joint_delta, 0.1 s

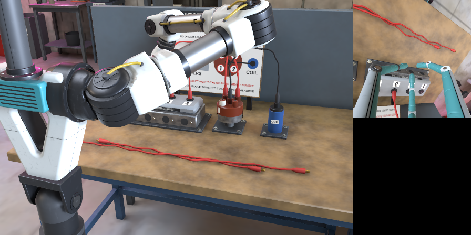R joints 116 44 -108 119 107 -63 -12, 530 -62 181, 6 31 -95, 13 94 32, 30, tips 0 -21 199, 19 11 199, -18 10 199. Torso joints 366. Base. Camera -615 -610 699, 84 34 -43, 36 -93 -4

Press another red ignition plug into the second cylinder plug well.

R475468508506531574613501t500500500i500500500m500500500 B500500500
